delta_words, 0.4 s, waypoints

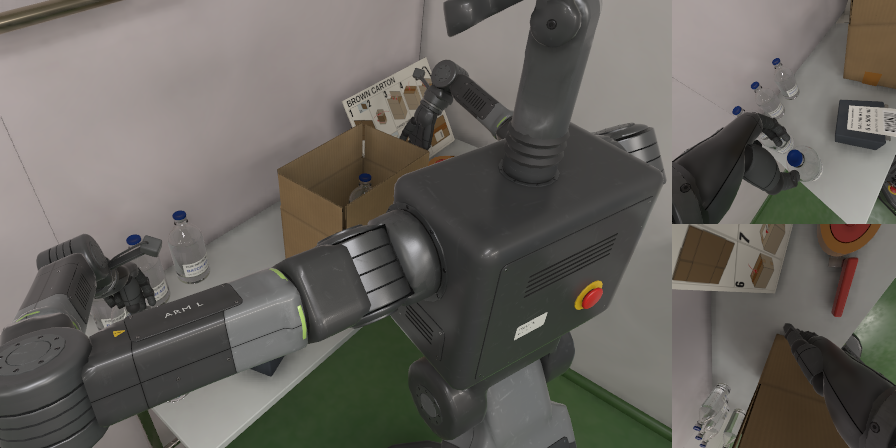R 114 724 1162, -85 29 -43, 26 96 13, 28, tips 55 104 74, 26 141 101, 4 154 102, -18 145 97, -40 123 85. L -343 722 637, 23 97 -7, 29 -14 -95, 47, tips 15 -16 124, 24 -78 126, 6 -78 125, -10 -40 66, -21 -39 60. Base. Camera 1705, -1 64 77, 100 2 0

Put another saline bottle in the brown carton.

R right 0 tipaway 0 close 1t500500500i500501498m500500500r500500500l500500500 L down 5 tipaway 0 close 1t500500500m500500500r500500500l500500500 B500500500
